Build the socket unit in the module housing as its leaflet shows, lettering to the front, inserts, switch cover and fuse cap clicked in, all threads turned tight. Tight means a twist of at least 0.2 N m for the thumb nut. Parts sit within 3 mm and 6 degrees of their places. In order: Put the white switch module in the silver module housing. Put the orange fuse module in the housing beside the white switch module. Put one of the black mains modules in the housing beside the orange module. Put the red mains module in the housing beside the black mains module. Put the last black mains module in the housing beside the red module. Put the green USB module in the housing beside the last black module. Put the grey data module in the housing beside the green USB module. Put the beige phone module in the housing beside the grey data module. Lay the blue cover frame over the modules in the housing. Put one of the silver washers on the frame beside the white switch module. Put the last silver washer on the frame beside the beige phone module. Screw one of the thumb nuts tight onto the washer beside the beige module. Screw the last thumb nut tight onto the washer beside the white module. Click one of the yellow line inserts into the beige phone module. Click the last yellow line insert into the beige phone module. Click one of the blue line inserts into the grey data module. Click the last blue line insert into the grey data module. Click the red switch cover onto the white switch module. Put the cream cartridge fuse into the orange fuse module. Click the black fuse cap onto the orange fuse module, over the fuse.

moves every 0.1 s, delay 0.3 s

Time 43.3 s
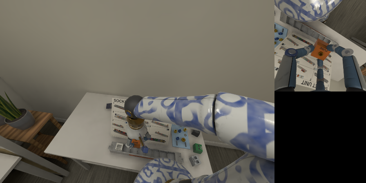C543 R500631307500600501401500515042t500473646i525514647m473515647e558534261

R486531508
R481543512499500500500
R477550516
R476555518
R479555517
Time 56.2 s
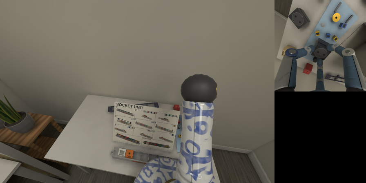C543 R591674348501600504400500507041t500474646i526514646m473514646e546553309

R495500489
R499500497
hold
hold
B499500500
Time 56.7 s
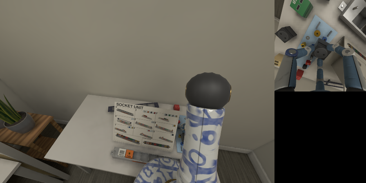C543 R583674332501600502400501507041t500474646i526514646m473514646e544546300

B492497500
B479492500
Ri489497496 B468487500
B465486500
B470488500
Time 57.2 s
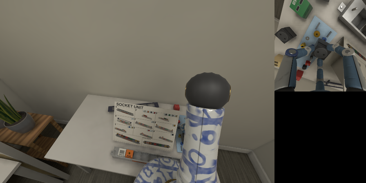C543 R583675331501600501400501507041t500474646i526514646m473514646e544547300

B481493500
hold
hold
Ri490496497m511497497
hold
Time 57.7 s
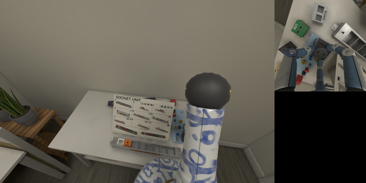C543 R583674332501600501400500507041t500474646i525514646m473514646e544547301

hold
hold
R492499499
R482499498
R468498497500501500500
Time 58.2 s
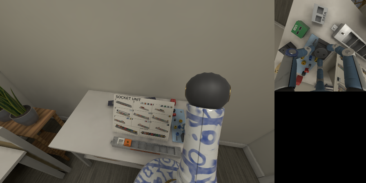C543 R583675332501600501400501507041t500474646i526514646m473514646e544547300

R456497497501502500500
R445496496
R437496495501501500500e468492478
R434496495500502500500
R434496495500502500500
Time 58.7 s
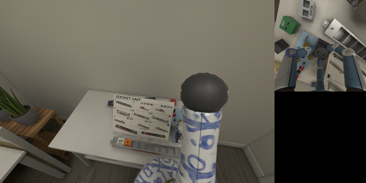C543 R570674331501600502400501508041t500474646i526514646m473514646e538544295

R435496495501502501500
R435495495501502501500e473499477
R434495495501502501500e471502478
R436497496
R442499496500502501500
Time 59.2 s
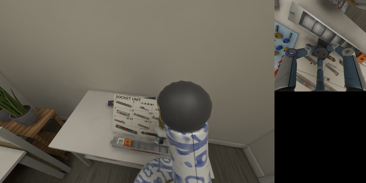C543 R535672328502600504401501512041t500474646i526514646m473515646e522541283

R450501497
R466504498501501501500
R482507500
R492505500
R497502500
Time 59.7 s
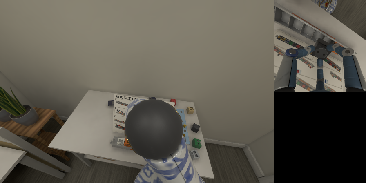C543 R500671325502600505401501515041t500474646i526514646m473515646e505544273

hold
hold
hold
hold
hold
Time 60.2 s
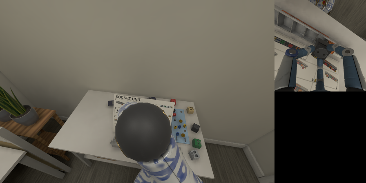C543 R497673325501600505401500515041t500474646i526514646m473515646e504545274

R501504500
R503509500
R503512500
R501512500
R500511500e493507507
R500511500
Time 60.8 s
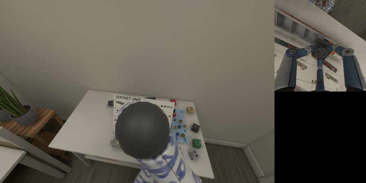C543 R497675325501600505401500516041t500474646i526514646m473515646e503546275

R500513500
R500515500
R500518501t500503499i487497496m509497497
R500515501
R500509500
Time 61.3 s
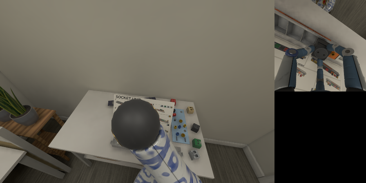C543 R497682325501600505401500515041t500475645i527513646m474514646e500549280

Ri488497496
hold
hold
Rt500502500i494498499m505499499
Rt500501500i500500501m501500500
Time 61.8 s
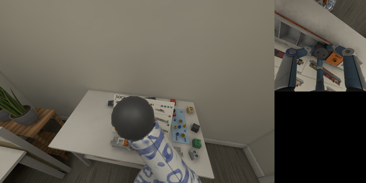C543 R498688325501600505401500515041t500474646i526513646m474514646e499553285

R500499501t500499500i501501500m499501500
Rt500498500i501501500m499501500
Rt500498499i501501499m498501499
Rt500498500i501501500m498501500
Ri501502500
Rt500499500i501501500m500500501
R500499499m501500500
R500497499t500498500i499500500m501500500
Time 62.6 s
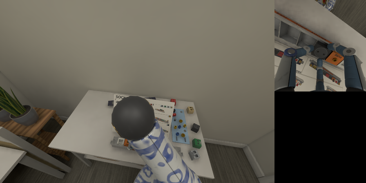C543 R498688325501600505401500515048t500471646i529515646m471515646e499552285

R500492500t500497501i499501500m500501500
R500486500
R500476500499500500500
R501465500t500499500
R501457500t500499500m500501500e515481468
R501455500
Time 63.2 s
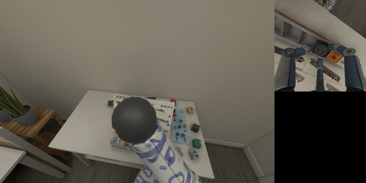C543 R498683325501600505401500515049t500468647i529516646m472516646e501549280

R500461500
R500472500
R500484500
R500493500
hold
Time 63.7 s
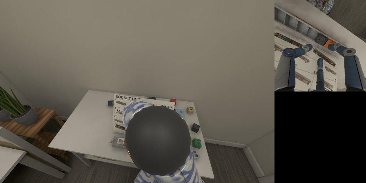C543 R498663325500600505401499515050t500467647i529516646m472516646e510541268

hold
hold
B503500500
B511500500
B520500500
B524500500
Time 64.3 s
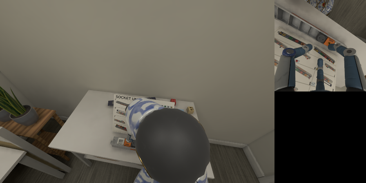C543 R498659325501600505401500515050t500467647i529516646m472517646e513539266

B520500500
B511500500
hold
hold
hold
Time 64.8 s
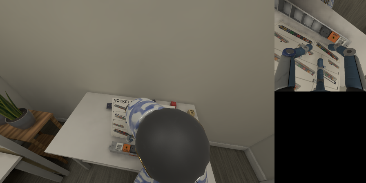C543 R498659325501600504401500515050t500467647i529516646m472517646e513539265

hold
hold
R508500500500503500500t500498500i501501500m498501500
R519502500500506500500t500495500i504503500m495502500
R533504499500511501500m496502500
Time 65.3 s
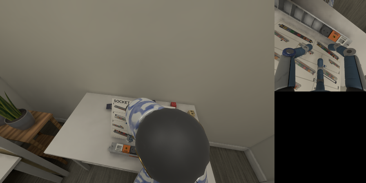C543 R498659325501600504401500515050t500467647i529516646m472517646e513539266

R545505498500515501500
R556507498500519501500
R563509499500521500500e514498510
R566510499500522500500e511500514
R566509498501523500500e511502519
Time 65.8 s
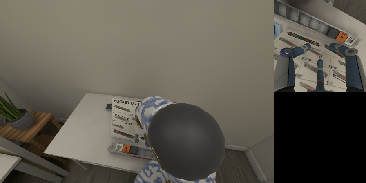C543 R514661325500600504406499534059t500462647i532519647m468518647e521537269

R566509498501523500500e511503524
R566510499500522500500e512507530
R566510502500523500500e514511535
R566510505500523500500e516514539
R564510513500524500500e517520545
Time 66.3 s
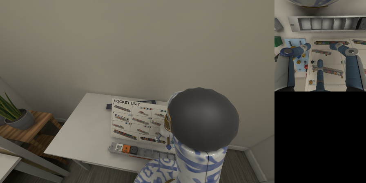C543 R546665324500600505425496566060t500462647i533519647m467519647e526537277

R560509525500525500500e516525548
R549508540500523500500e512531548
R537508552501521500500e506535545
R520507561501517500500e500535539
R507504566501513500500e496534533
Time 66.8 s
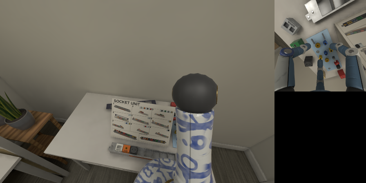C543 R581671330500600504461496592060t500462647i533519647m467519647e535546299

R498503567501510499500e494533528
R493503568502508499500e495534525
R490502568502507500500e498535523
R490502568502507500500e503538522
R490503569502508500500e510542522
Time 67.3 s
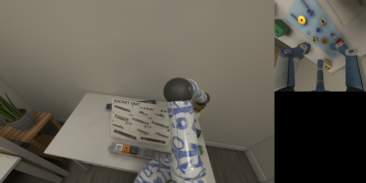C543 R591674362501600504490496599060t500462647i533519647m467519647e535566320

R490505567502508500500e518545521
R491510560502506500500e524548519
R492514549502505500500
R494516531
R496515515502501501500
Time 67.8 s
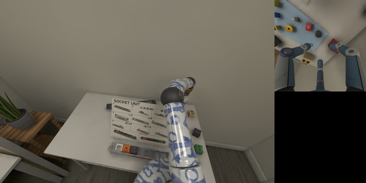C543 R586676401501600504506496600060t500462647i533519647m467519647e542594335

R497509507
R499504503
R500502501
hold
hold
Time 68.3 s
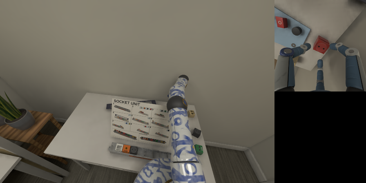C543 R584683412501600505510495599060t500462647i533519647m467519647e549605337

hold
hold
R499507501t500505500i496497500m504498500
R499514501501501499500
R500517501t500505500i496497500m504498500
R500514501500500500500t500505500i496498500m504498500
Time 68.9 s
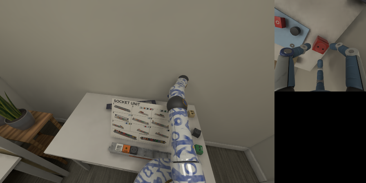C543 R584685413500600505509495599058t500463647i532519647m468518647e550606337

R501508500t500505500i496498500m504498500
Rt500505500i496498500m504498500
Rt500505500i500501500m499500500
Rt500502499i496498499m504498499
Rt500505498i492495497m509495497
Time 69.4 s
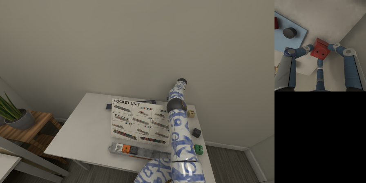C543 R584691413501600506510494599046t500471647i528516647m473516647e550610337

Rt500506498i489493496m512494496
Rt500506498i489495496
R500497500
R500493500
R499490500
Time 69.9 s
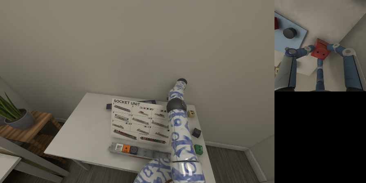C543 R584691413501600506510494599042t500473646i527514646m474514646e550609337

R500487500m510496497
R500482499
R500477499
R500479499
R500485500
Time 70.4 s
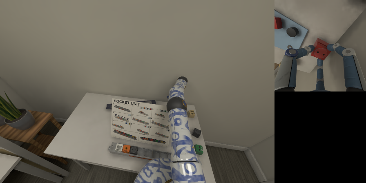C543 R584686413501600506510494599042t500473646i526514646m474514646e550607337

R500492500
hold
Ri489497497m511497497
hold
B499500500
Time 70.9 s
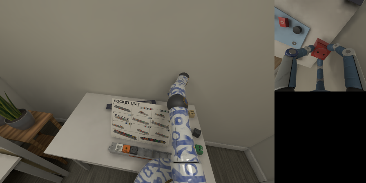C543 R583678413501600506510494599042t500473646i526514646m474514646e549602336

B490500500
B476499501
B462498502
B456497502
B459498501
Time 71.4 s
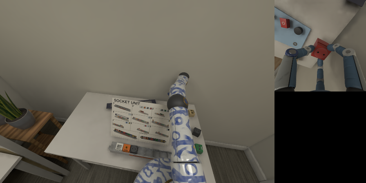C544 R583678413501600505510495599042t500474646i526515646m474515647e549602336

B471499501
B486499501
hold
hold
hold
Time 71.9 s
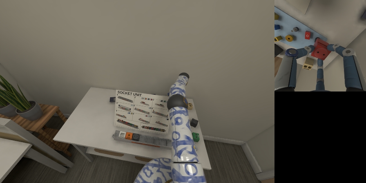C543 R584677413501600506510494599042t500474646i526515646m474515647e549602338

hold
Rt500504498i488497496m512496496
hold
hold
hold
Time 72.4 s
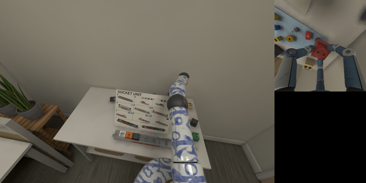C543 R583678413501600506510494599042t500474646i526515646m474515647e549602336

R503499492500498500500
R506499482500497500500
R509498469500494500500
R514498456499492500500
R517499445499490500500
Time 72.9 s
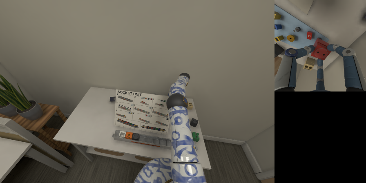C543 R585678411501600506508494599042t500474645i526515646m474515646e548600336

R519499438499488500500e492462484
R517499436498487500500t500503499m512497496
R514498435498486500500
R503497435498482500500i489497497
R489497436498479500500e495463474
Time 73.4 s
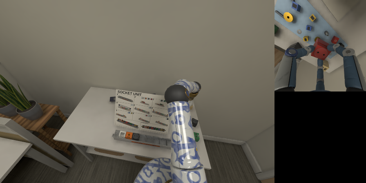C543 R593677384500600506491494599042t500474645i526515646m474515646e541580329

R469496445498476500500
R453495457498474500500
R443494469498474500500i488497496
R437494479499475500500e474478470
R434494487499476500500e472483472
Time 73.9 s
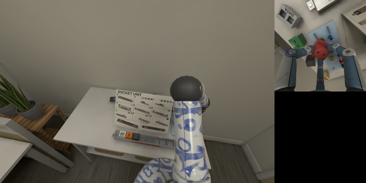C543 R587676352499600505455495589042t500474646i526515646m474515646e540559315

R434494490499477501500t500502500e474487474
R434494491499478501500
R434494491499478501500
R433494492499478501500t500503499
R435495492500478501500
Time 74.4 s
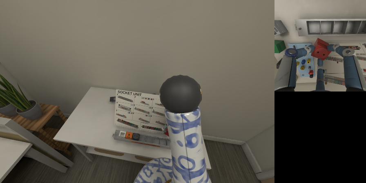C543 R549673341497600503418496557042t500473646i526515646m474515646e525546295

R441497492500480501500
R450499493500483501500e484501489
R466504496500489501500e486504496
R481507498500494501500
R492506499500497501500
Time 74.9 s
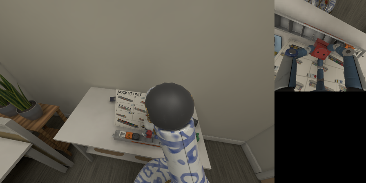C543 R518671337496600502403496525042t500473646i526515646m474515646e517544286

R497503500
R499500500500500501500
hold
hold
hold
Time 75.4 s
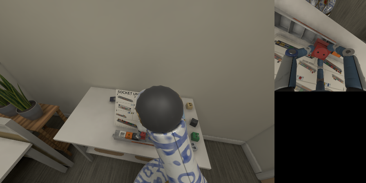C543 R510673336495600501401495516042t500473646i526515646m474515646e512545286

hold
R503505500500500501500
R505509499t500502499
R503511499
R501512499
R500512499
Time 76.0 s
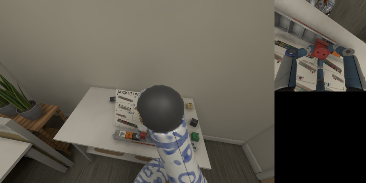C543 R511674336494600501401494516042t500473646i526515646m474515646e513545287

R500511500501500501500
R500513500
R500515500
R500516500
R500515500
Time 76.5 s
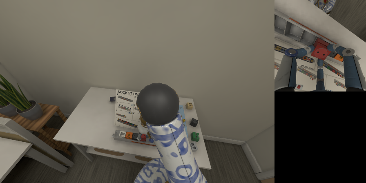C543 R511681336493600502402493516042t500473646i526515646m474515646e513549293

R500509500
hold
hold
Rt500502500i491498497m509498497
R500499500t500501500i497499499m503499499
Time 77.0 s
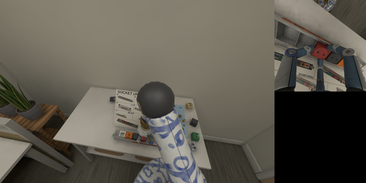C543 R511688336493600502402493516042t500473646i526515646m474515646e513552298

Rt500499500i501500500m499500500
R500499500i501501500m499501500
Rt500498500i501501500m499501500
Rt500497500i502502500m498502500
Rt500493500i505503500m496503500
Rt500492500i505503500m495503500
Ri503502500
Rm498501500
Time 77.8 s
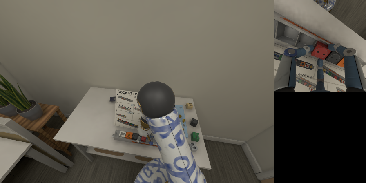C543 R511688336493600502402493516049t500470646i529517647m471517647e513552298

hold
R500498500t500499500
R501495500
R505490500
R511487499500501499500
R526485499499502499500e509491492
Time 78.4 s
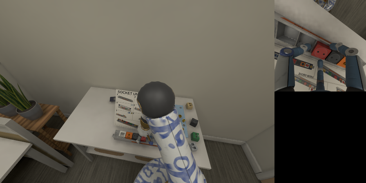C543 R511688336493600502402493516060t500463646i533519647m467519647e513552298

R541484500499503500500e517490494
R554484500499504500500e525490497
R561486500499505499500e528491500
R564489503499506498500e526495505
R565491508499506498500e524500511
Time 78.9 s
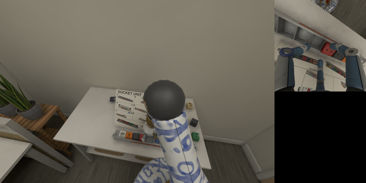C543 R525680336494600502402493519060t500462646i533519647m467519647e521546294

R565494514499507498500e522506517
R564498519500508498500e521512523
R562501523500508498500e521517527
R561502527499508498500e522522530
R559504531499508498500e523526531
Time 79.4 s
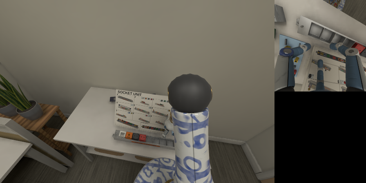C543 R560675340496600501405496531060t500462646i533519647m467519647e535548301

R557506534500508498500e524530531
R557508535501508498500e527533529
R555509534501508498500e529535526
R549509531501508498500e528535522
R542510527501507498500e525533518
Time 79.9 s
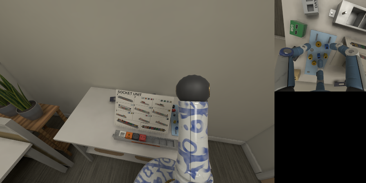C543 R593677356498600499411498545060t500462646i533519647m467519647e548563318

R528511519501504499500
R514510511501502499500
R506507505
R502503502
hold
